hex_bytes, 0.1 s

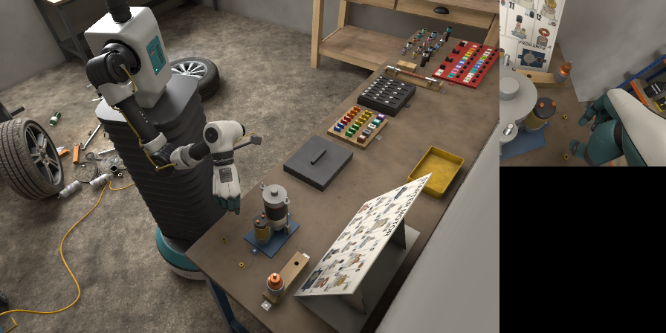R -117 795 580, 1 100 -6, 12 -6 -99, 13, tips 16 27 124, 15 66 126, 7 44 74, -10 40 66, -21 39 59. Base. Camera 970, -7 73 68, 100 10 0

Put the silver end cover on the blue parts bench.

8AE7F47378357F580ADDA800800800800800800800800800800800800800800800800800800
